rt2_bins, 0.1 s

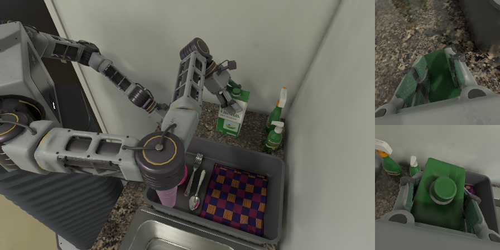R 688 -279 323, 47 -56 -69, -77 -64 -1, 59. L 541 -64 42, 54 -52 -66, -63 -77 10, 39. Camera 260 -733 893, 30 58 -76, 89 -45 0

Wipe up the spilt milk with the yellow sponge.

0 128 128 128 128 128 128 144 138 126 135 129 128 127 171
